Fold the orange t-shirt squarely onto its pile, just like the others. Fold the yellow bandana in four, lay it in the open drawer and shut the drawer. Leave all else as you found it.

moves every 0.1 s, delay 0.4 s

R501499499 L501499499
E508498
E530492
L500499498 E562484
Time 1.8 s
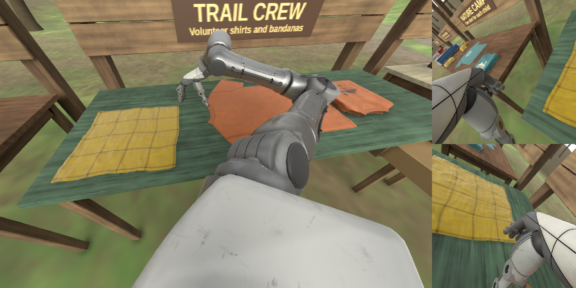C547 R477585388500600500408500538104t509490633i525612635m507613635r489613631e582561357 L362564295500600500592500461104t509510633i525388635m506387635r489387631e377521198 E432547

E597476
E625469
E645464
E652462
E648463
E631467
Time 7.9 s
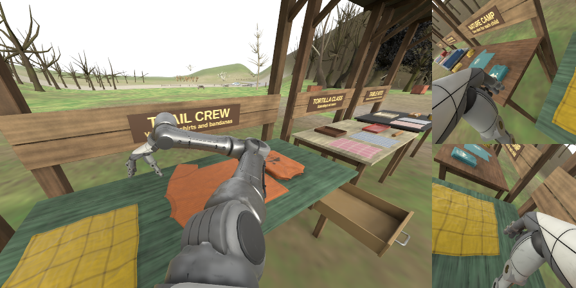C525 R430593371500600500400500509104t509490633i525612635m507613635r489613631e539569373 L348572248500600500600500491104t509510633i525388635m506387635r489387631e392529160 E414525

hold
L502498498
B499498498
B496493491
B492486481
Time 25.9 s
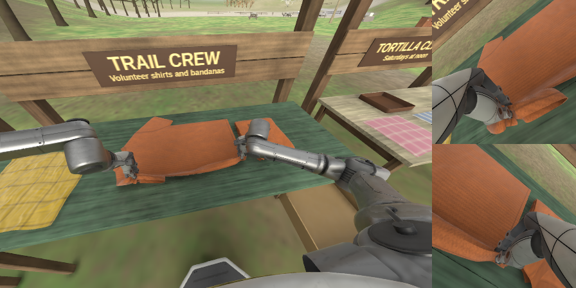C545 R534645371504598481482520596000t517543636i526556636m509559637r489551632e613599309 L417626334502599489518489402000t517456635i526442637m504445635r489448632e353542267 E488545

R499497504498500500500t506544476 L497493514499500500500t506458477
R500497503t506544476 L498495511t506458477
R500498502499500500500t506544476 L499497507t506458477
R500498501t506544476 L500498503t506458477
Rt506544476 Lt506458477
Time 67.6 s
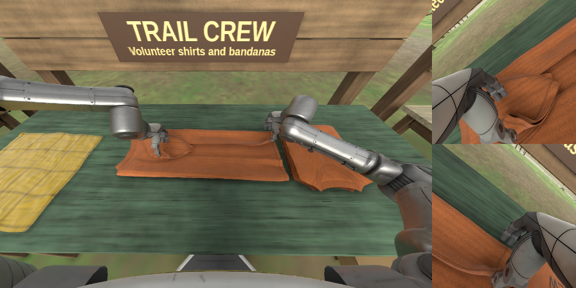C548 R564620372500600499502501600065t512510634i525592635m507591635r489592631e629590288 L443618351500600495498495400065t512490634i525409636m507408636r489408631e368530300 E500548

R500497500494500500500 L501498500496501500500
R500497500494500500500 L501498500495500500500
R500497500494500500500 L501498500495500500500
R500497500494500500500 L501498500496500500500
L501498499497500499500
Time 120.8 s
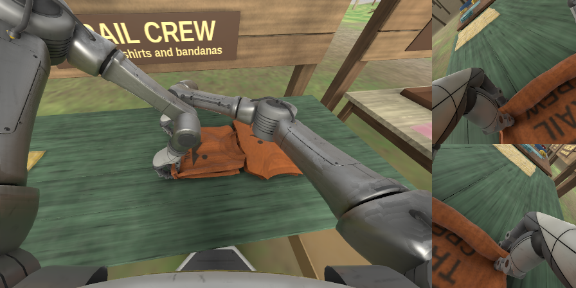C548 R451625376509600501401509487007t515532635i525554636m503555637r489552632e541567330 L457625326509600502599491512006t515468635i525447635m503447636r489448631e423511327 E500548

Rt506546479 Lt506454479
Rt506546479 Lt506454479
R502500500t506546479 L501501499t506454479
R503497500t506546479 L502498499t506454479
R505493500t506546479 L504494499t506454479
R506488500t506546479e506492502 L506489499t506454479
R507482499t506546479 L508483499t506454479
R508479499t506546479 L509480500t506454479
R509478499t506546479 L510479500t506454479
R510478500t506545479 L510479500t506454479
R510479501t506545479 L510479500t506454479
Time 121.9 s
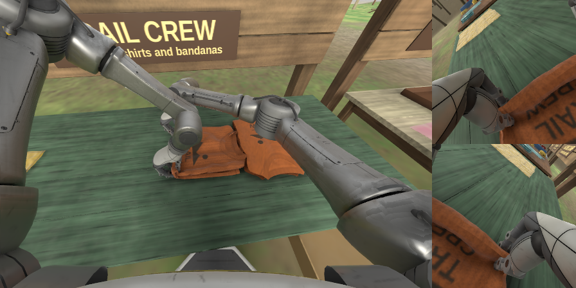C548 R452623375509600501401509487006t515532635i525554636m503555636r489552631e544565330 L459623326509600501599491513005t515468635i525447635m503447636r489449631e424509325 E500548

R510479500t506545479 L510479500t506454479
R511479500t506545479 L511479500t506454479e506488495
R511479500t506545479 L511479501t506454479
R511479500t506545479 L511479501t506454479
R511479501t506545479 L511480500t506454479
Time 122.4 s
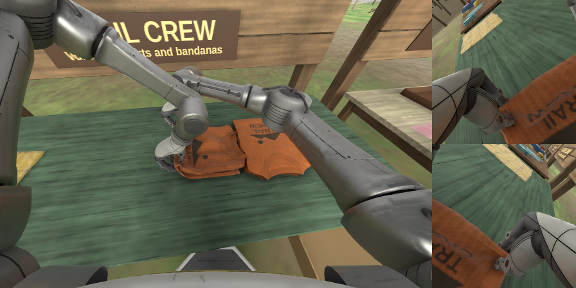C548 R456612376508600501401509487006t515532635i525554636m503555636r489552631e549560332 L463612326508600501599491513005t515468635i525447635m503447636r489449631e424503323 E500548

R510479501t506545479 L511480500t506454479
R511479500t506545479e506488501 L511480500t506454479
R511479500t506545479e506486501 L510479501t506454479
R511478501t506545479 L511479500t506454479
R510479500t506546479 L511480500t506454479
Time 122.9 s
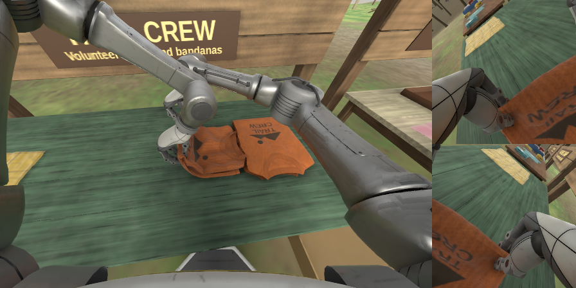C548 R462601377508600501401509487006t515532635i525554636m503555636r489552631e555553333 L469601327508600501599491512005t515468635i525447635m503447636r489449631e427496319 E500548

R511479500t506545479 L511479501t506454479
R511480500t506545479 L511479501t506454479
R511479500t506546479 L511479500t506454479e507491495
R511479501t506546479 L510480500t506454479
R511479501t506546479 L510480500t506454479
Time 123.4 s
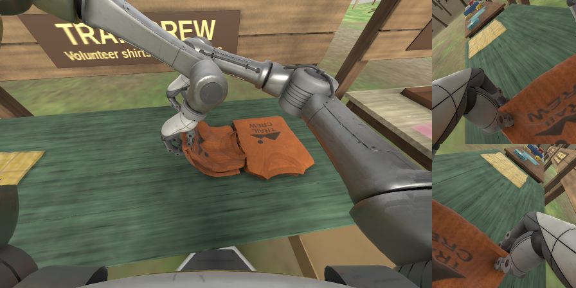C548 R467591377508600501401509487006t515532635i525554636m503555636r489552631e558548333 L474591328508600501599491513005t515468635i525447635m503447636r489449631e428491317 E500548

R510479500t506546479 L511479501t506454479
R510478500t506546479 L510479500t506454479
R510479500t506546479 L510479500t506454479
R509479500t506546479 L509479500t506454479
R508478500t506546479 L509479500t506454479
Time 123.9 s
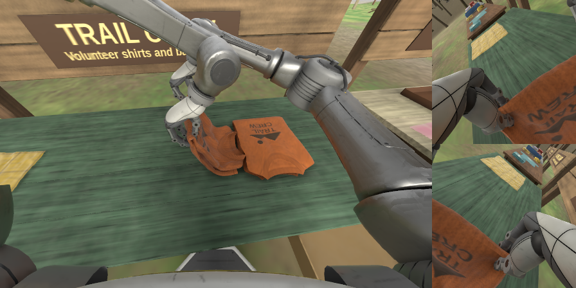C548 R473580378508600501401509487006t515532635i525554636m503555636r489552631e563542333 L479580329508600501599492513005t515468635i525447635m503447636r489449631e431486313 E500548

R509478500t506546479 L509479500t506454479e507493495
R509478500t506546479 L508479500t506454479e507492494
R509478500t506546479 L508478500t506454479
R508478500t506546479 L508478500t506454479
R507478500t506545479e500487497 L508478500t506454479
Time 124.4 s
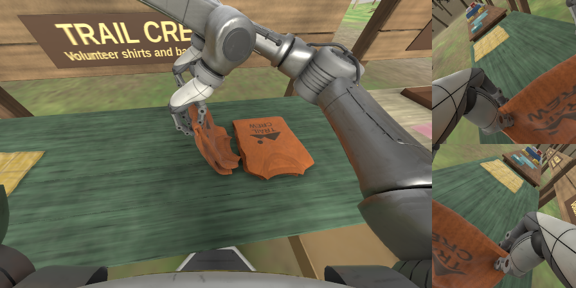C548 R477570378508600501401508487006t515532635i525554636m503555636r489552631e564537332 L484570329508600501599492512005t515468635i525447635m503447636r489449631e432483311 E500548

R507479500t506545479 L507480499t506454479
R506481499t506546479 L506482499t506454479
R505485499t506546479 L505485499t506454479
R503489499t506546479 L504489500t506454479
R502493499t506546479 L502493499t506454479
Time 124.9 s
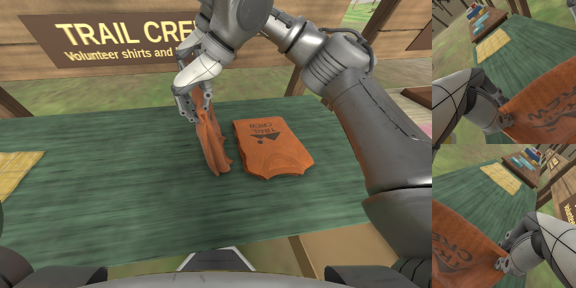C548 R481559379508600501401508487006t515532635i525554636m503555636r489552631e566531331 L488559330508600501599492513005t515468635i525447635m503447636r489449631e435478307 E500548

Rt506546479 Lt506454479
Rt506546479 Lt506454479
Rt506546479 Lt506454479
Rt506546479 Lt506454479
Rt506546479 Lt506454479
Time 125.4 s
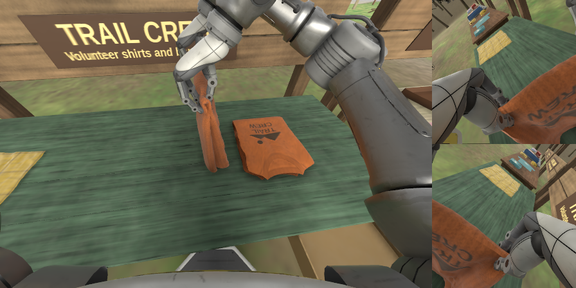C548 R484552379508600501401509487006t515532635i525554636m503555636r489552631e566527331 L490552330508600501599492513005t515468635i525447635m503447636r489449631e436476305 E500548

Rt506546479 Lt506454479
R501499498t506546479 Lt506454479
Rt506546479 Lt506454479
Rt506546479 Lt506454479
R500499499t506546479 Lt506454479
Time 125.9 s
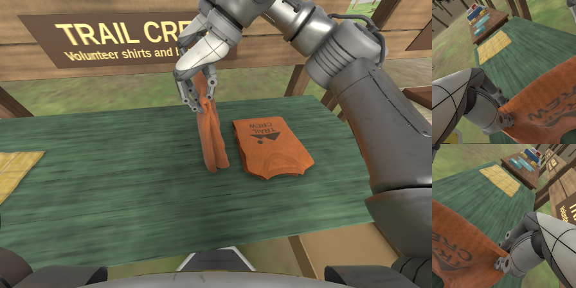C548 R484552379509600501401509487006t515532635i525554636m503555636r489552631e566527331 L490552330508600501599492513005t515468635i525447635m503447636r489449631e436476305 E500548

Rt506546479 Lt506454479
Rt506546479 Lt506454479
R500496498t506546479e498497500 L499496499t506454479e502498501
R500489498t506546479e498490500 L500489498t506454479e502491501
R500480498t506546479e498482500 L500481498t506454479e501484501
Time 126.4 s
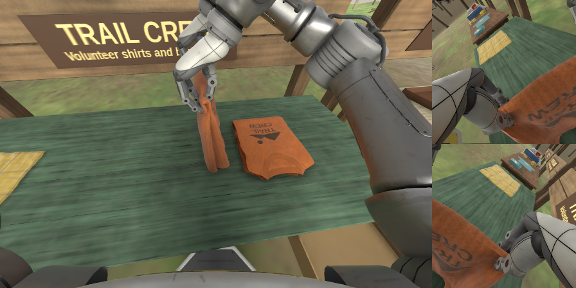C548 R484552379509600501401509487006t515532635i525554636m503555636r489552631e566527331 L490552330508600501599492513005t515468635i525447635m503447636r489449631e436476305 E500548

R500473499t506546479e496478500 L500474498t506454479e501480501
R500472499t506546479e496477500 L500473499t506454479e501479501
R500475499t506546479e497478500 L500475499t506454479e501480502
R500478499t506546479e498479500 L500478499t506454479e501481502
R500479499t506546479e498481501 L500479499t506454479e501481502
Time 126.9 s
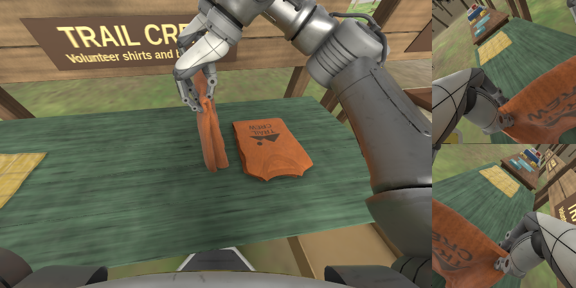C548 R484552379509600501401509487006t515532635i525554636m503555636r489552631e566526330 L490552330508600501599492513005t515468635i525447635m503447636r489449631e436476305 E500548

R500478498t506546479e498481501 L500478498t506454479e501481502
R500480498t506546479e498481501 L500480498t506454479e501482503
R500485498t506546479e500484501 L500485498t506454479e502484504
Rt506546479 Lt506454479
R500498499t506546479 Lt506454479
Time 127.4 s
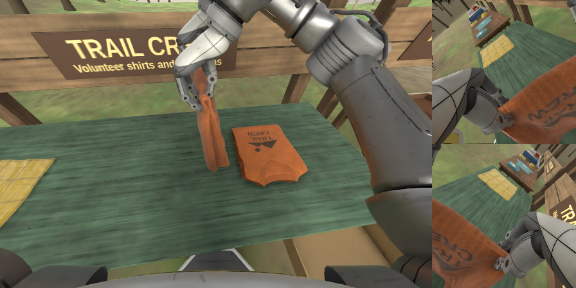C548 R484551379508600501401509487006t515532635i525554636m503555636r489552631e566525330 L490551330508600501599492513005t515468635i525447635m503447636r489449631e436474304 E500548

Rt506546479 Lt506454479
Rt506546479 Lt506454479
R500498498t506546479 Lt506454479
Rt506546479 Lt506454479
Rt506546479 Lt506454479 B497497495
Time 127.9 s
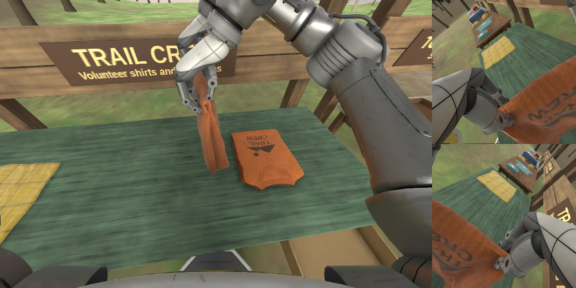C548 R484552379509600501401509487006t515532635i525554636m503555636r489552631e566527330 L490552330508600501599492512005t515468635i525447635m503447636r489449631e436476305 E500548

Rt506546479 Lt506454479 B488489481
Rt506546479 Lt506454479 B476479463
Rt506546479 L507497495500500501500t506454479 B466472448
Rt506546479 L509496493t506454479 B463469443
Rt506546479 Lt506454479 B466471448
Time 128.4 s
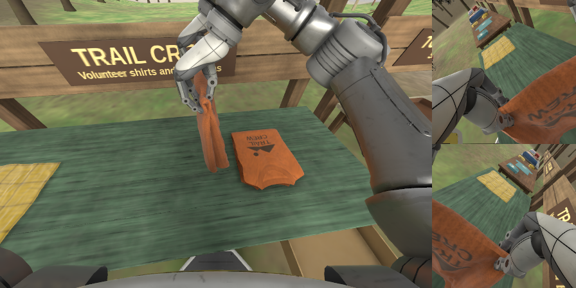C548 R484552379509600501401509487006t515532635i525554636m503555636r489552631e569526328 L490552330509600501599491513005t515468635i525447635m503447636r489449631e439476304 E500548

Rt506546479 Lt506454479 B475478461
Rt506546479 Lt506454479 B488490481
Rt506545479 Lt506454479
Rt506546479 Lt506454479
Rt506546479 Lt506454479
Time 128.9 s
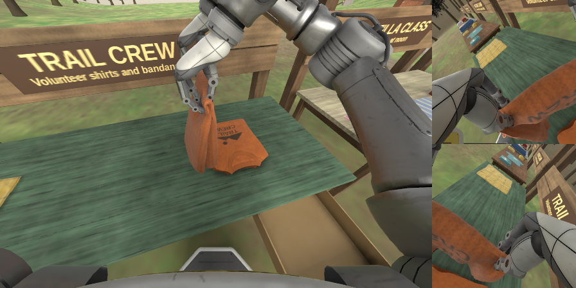C548 R483551379508600502401508487006t515532635i525554636m503555636r489551631e566527330 L490552330507600501599493513005t515468635i525447635m503447636r489449631e435476306 E500548

Rt506546479 Lt506454479
Rt506546479 Lt506454479
Rt506546479 Lt506454479
Rt506546479 Lt506454479
Rt506546479 Lt506454479
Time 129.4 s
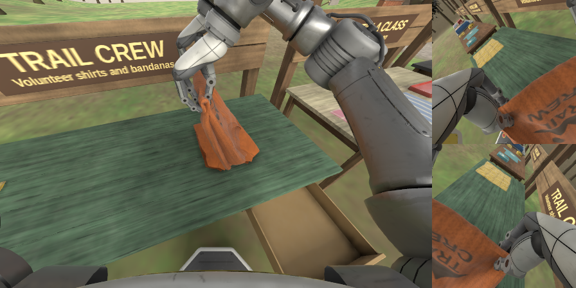C548 R484553379509600501401509487006t515532635i525554636m503555636r489551631e568526329 L490553330509600500599491513005t515468635i525447635m503447636r489449631e438476304 E500548

Rt506546479 L498500500t506454479
Rt506546479 Lt506454479
Rt506546479 Lt506454479
Rt506546479 Lt506454479 E500495
Rt506546479 L500499499t506454479 E500491
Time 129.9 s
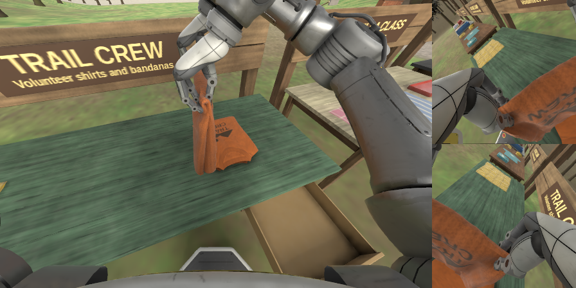C548 R484552379508600501401509487006t515532635i525554636m503555636r489551631e566527330 L490552330508600501599492513005t515468635i525447635m503447636r489449631e436476305 E500548

Rt506546479 Lt506454479 E500491
Rt506546479 Lt506454479
Rt506546479 Lt506454479
Rt506546479 Lt506454479
Rt506546479 Lt506454479
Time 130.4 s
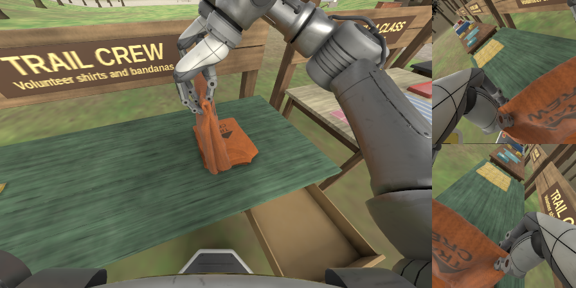C547 R484553379509600501401509487006t515532635i525554636m503555636r489551631e566527330 L490553330508600501599492513005t515468635i525447635m503447636r489449631e436477305 E500547

Rt506546479 Lt506454479
Rt506546479 Lt506454479
Rt506546479 Lt506454479
Rt506546479 Lt506454479
Rt506546479 Lt506454479
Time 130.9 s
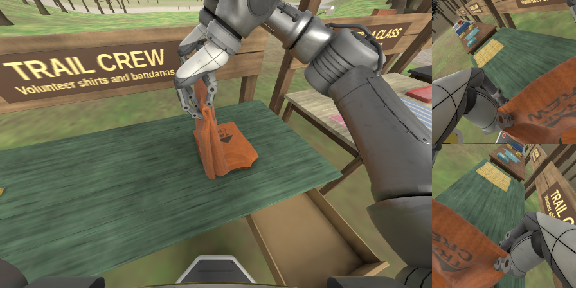C546 R484553379509600501401509487006t515532635i525554636m503555636r489551631e566527330 L490553330508600501599492513005t515468635i525447635m503447636r489449631e436477305 E500546

Rt506546479 Lt506454479
Rt506546479 Lt506454479
Rt506546479 Lt506454479
Rt506546479 Lt506454479
Rt506546479 Lt506454479
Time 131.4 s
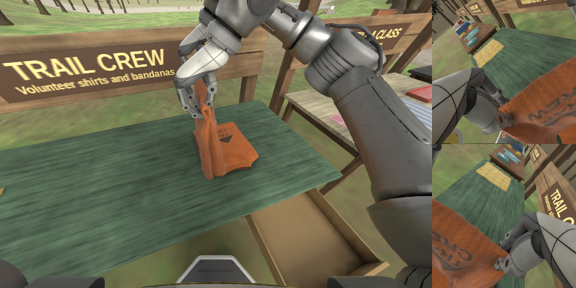C546 R484553379509600501401509487006t515532635i525554636m503555636r489551631e566527330 L490553330508600501599492513005t515468635i525447635m503447636r489449631e436477305 E500546

Rt506546479 Lt506454479
Rt506546479 Lt506454479
Rt506546479 Lt506454479
Rt506546479 Lt506454479
Rt506546479 Lt506454479
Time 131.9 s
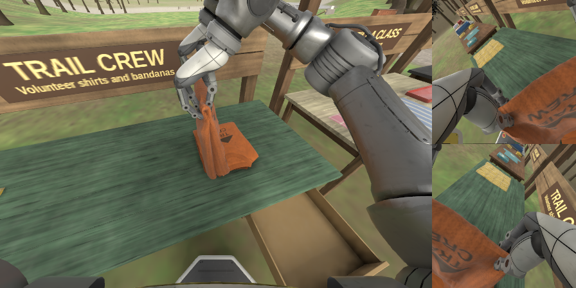C546 R484553379509600501401509487006t515532635i525554636m503555636r489551631e566527330 L490553330508600501599492513005t515468635i525447635m503447636r489449631e436477305 E500546

Rt506546479 Lt506454479
Rt506546479 Lt506454479
Rt506546479 Lt506454479
Rt506546479 Lt506454479
Rt506546479 Lt506454479
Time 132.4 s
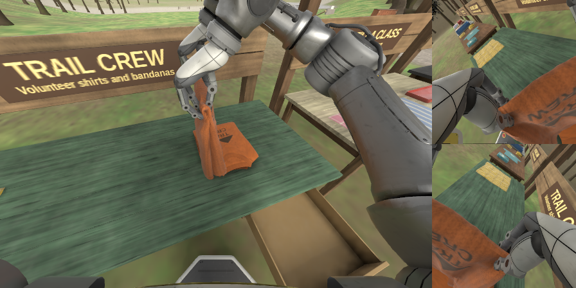C546 R484553379509600501401509487006t515532635i525554636m503555636r489551631e566527330 L490553330508600501599492513005t515468635i525447635m503447636r489449631e436477305 E500546

Rt506546479 Lt506454479
Rt506546479 Lt506454479
Rt506546479 Lt506454479
Rt506546479 Lt506454479
Rt506546479 Lt506454479
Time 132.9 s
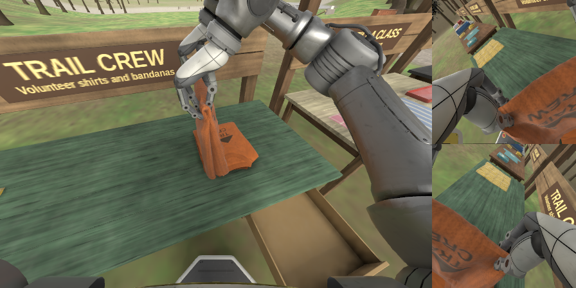C546 R484553379509600501401509487006t515532635i525554636m503555636r489551631e566527330 L490553330508600501599492513005t515468635i525447635m503447636r489449631e436477305 E500546

Rt506546479 Lt506454479
R501499498500501500500t506546479 L500499498500501500500t506454479
R504499498500502500500t506546479 L500499498500502500500t506454479
R507499498500504500500t506546479 L501499497500503500500t506454479
R511499497500506500500t506546479 L502499496500505500500t506454479
R514499496500507500500t506546479 L502499495500507500500t506454479
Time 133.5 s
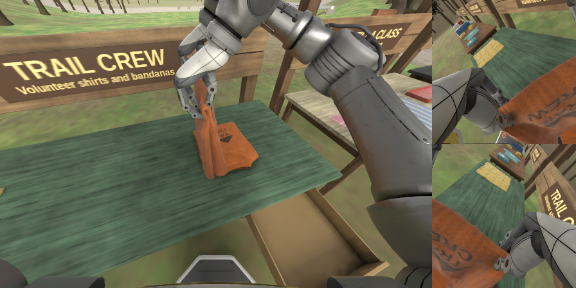C546 R484553379509600501401509487006t515532635i525554636m503555636r489551631e566527330 L490553330508600501599492513005t515468635i525447635m503447636r489449631e436477305 E500546

R517499495500508500500t506546479 L502499494500509500500t506454479
R518499495500509500500t506546479 L502499494501509500500t506454479
R518499495500509500500t506546479 L502499495501509500500t506454479
R518499495500509500500t506545479 L502499496500509499500t506454479
R517499495500510500500t506545479 L502500496500510499500t506454479
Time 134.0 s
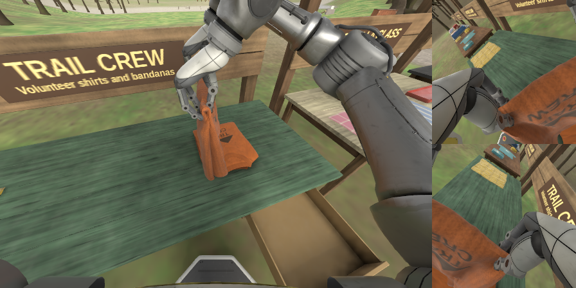C546 R489553378509600500400509496006t515532635i525554636m503555636r489551631e574528329 L491553328508600500600492504005t515468635i525447635m503447636r489449631e436476304 E500546

R517500495500510500500t506546479 L501500496500510500500t506454479
R517500494500509500500t506546479 L501499496500509500500t506454479
R518499493500509500500t506545479e519496493 L502499496500509500500t506454479
R518499493500509500500t506546479 L502499497500510500500t506454479
R517498493500510500500t506546479 L502499497500510500500t506454479
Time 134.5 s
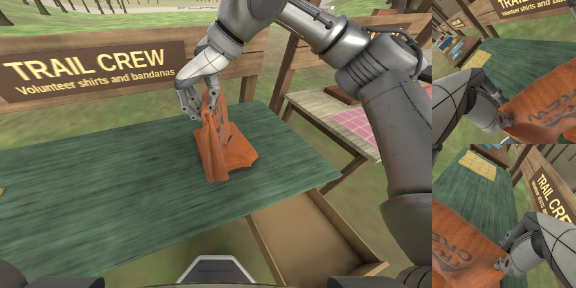C546 R498553376509600499401509513006t515532635i525554636m503555636r489551631e586528326 L492553327509600499599491487005t515468635i525447635m503447636r489449631e435476303 E500546

R517499493500510500500t506546479 L501499497500509500500t506454479
R517499493500509500500t506545479 L501500497500509500500t506454479e499499499
R517500493500509500500t506545479 L502500498500509500500t506454479
R517499493500509499500t506545479 L502499498500510500500t506454479
R517499492499509499500t506545479 L502499498500510500500t506454479
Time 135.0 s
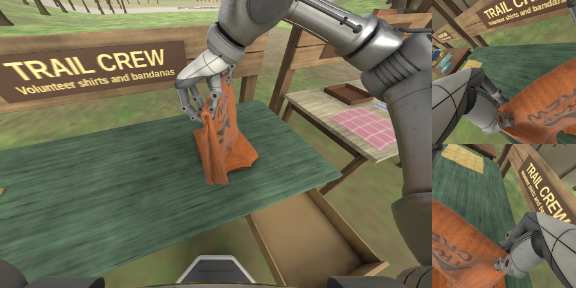C546 R506553373508600498404508528006t515532635i525554636m503555636r489551631e596527322 L493553326508600497596491472005t515468635i525447635m503447636r489449631e434476303 E500546

R516499492499510500500t506545479 L502499498500510500500t506454479
R516499492500510500500t506545479 L502499499501509500500t506454479
R516499491500509500500t506545479 L502499499501509499500t506454479
R516499490500509500500t506545479 L502500499500510499500t506454479
R516499491500509500500t506545479 L502500499500510500500t506454479i493522489
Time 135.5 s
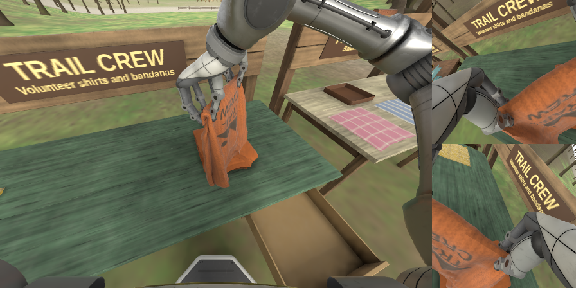C546 R516553370508600496410509543006t515532635i525554636m503554636r489551631e605526317 L494553325507600496590491457005t515468635i525447635m503447636r489449631e433475303 E500546

R515499491500510499500t506545479 L502499500500509500500t506454479
R515499491500510499500t506545479 L503499500500509500500t506454479m502514493
R515499490500509500500t506545479 L503499500500509500500t506453479
R516499490500509500500t506545479i493476488 L503499500500510500500t506453479
R515499489500509500500t506545479 L503499500500510500500t507452478e497501500
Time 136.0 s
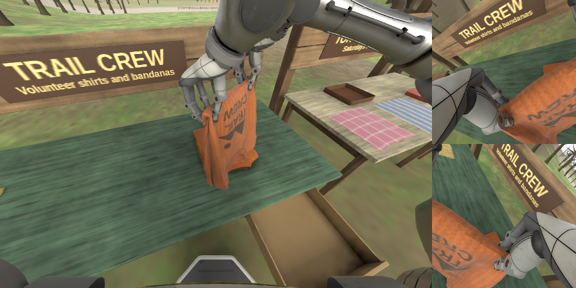C546 R525554365507600495420508559006t515532635i525554636m503554636r489551631e616525309 L496553325507600495580492441005t515468635i525448635m503447636r489449631e432476303 E500546

R514499489500510499500t506546479 L503500501500509499500t507452478i493521489
R514499489500510499500t506546479e511494487 L503500501500509499500t507452478
R514499490500509500500t506546479 L503499501500510500500t507452478
R514499489500509500500t506546479 L503499501501510500500t507452478
R514499489499509500500t506546479 L504499502501509500500t507453478
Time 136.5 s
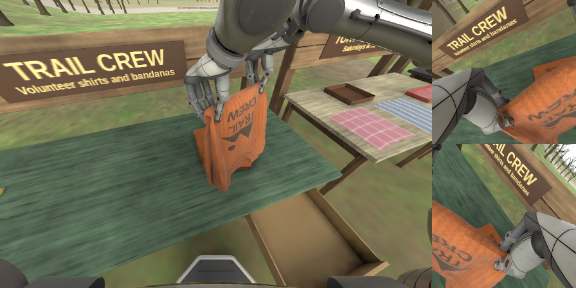C546 R534554360506600494431508572006t515532635i525553635m503554636r489551631e623524302 L498553326506600494569491428005t515468635i526448635m509447636r489448631e431476303 E500546

R514499489500510500500t506546479 L504499502500509500500t507453478
R513499489500510499500t506546479 L505500502500510500500t507453478
R513499488500509499500t506546479 L505500501500510499500t507453478
R513499488500509500500t506546479 L504499501500510499500t507453478
R513499488500510500500t506546479 L504499502500509500500t507453478
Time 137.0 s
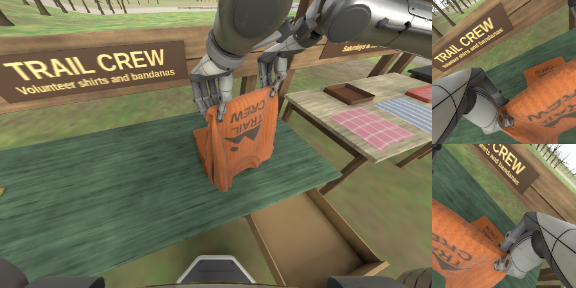C546 R541554356505600493442508581006t515532635i525553635m503554636r489551631e628522296 L500554328505600493557492419005t515468635i525448635m509447636r489448631e430477304 E500546

R512499488499509500500t506546479 L505499502500509500500t507453478
R510499489499508499500t506546479 L505500502500508499500t507453478
R508499491500507499500t506546479 L504499502500507499500t507453478
R506498494500505500500t506546479 L502499501500505500500t507453478
R503498495500503500500t506546479 L501499500501503500500t507453478
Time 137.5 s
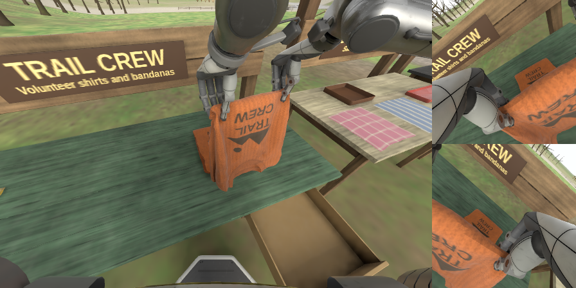C546 R549554350503600492459508591006t515532635i525553635m503554636r489551631e634521287 L504554329503600492541491409005t515468635i525448635m509447636r489448631e429479306 E500546

Rt506546479 Lt507453478
Rt506546479 L499499499500501500500t507453478
R499499499t506546479 Lt507453478
Rt506546479 Lt507453478
R499499499t506546479 Lt507453478
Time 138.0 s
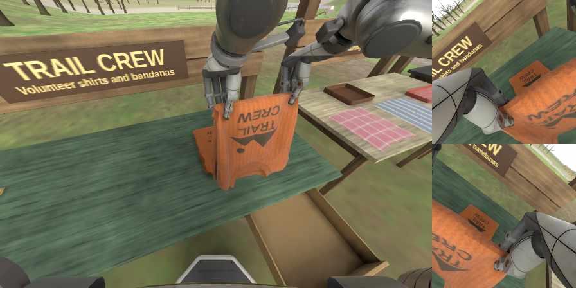C546 R552554347503600492467509594006t515532635i525553635m503554636r489551631e636520283 L506554330503600492533491406005t515468635i525448635m509447636r489448631e429480306 E500546

Rt506546479 L499499498t507453478
Rt506546479 Lt507453478
Rt506546479 Lt507453478
Rt506546479 Lt507453478
Rt506546479 Lt507453478
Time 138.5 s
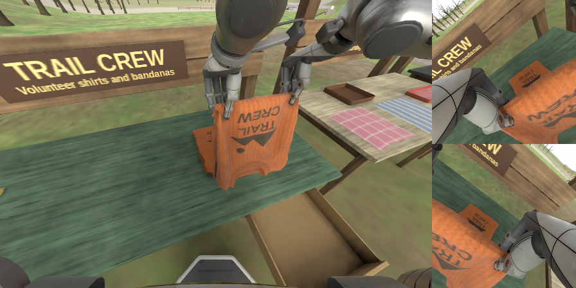C546 R553554346503600492467509594006t515532635i525553635m503554636r489551631e636520283 L506554331503600492533491406005t515468635i525448635m509447636r489448631e428480307 E500546

R498498499t506546479 L498499499t507453478
Rt506546479 Lt507453478
Rt506546479 L498499498t507453478
Rt506546479 Lt507453478
Rt506546479 Lt507453478
Rt506546479 Lt507453478
Rt506546479 Lt507453478
R499500499t506546479 L498500499t507453478
R498502499t506546479 L498502500t507453478
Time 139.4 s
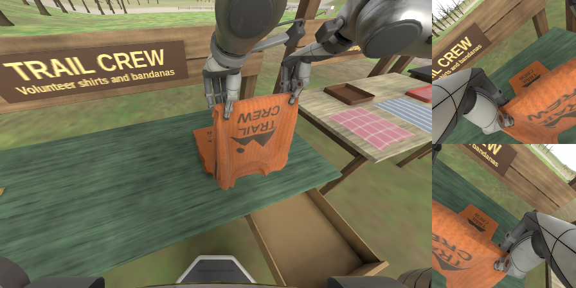C546 R552554347503600492467509594006t515532635i525553635m503554636r489551631e636520284 L505554330503600492533491406005t515468635i525448635m509447636r489448631e428480307 E500546

R498505500t506546479 L498506501t507453478
R498508502t506546479 L498509502t507453478
R498512503t506546479 L497512503t507453478e501504504
R497514504t506546479 L497513504t507453478
R497515505t506546479 L497514504t507453478
R496515506t506546479 L496515505t507453478
R496514506t506546479 L496515506t507453478
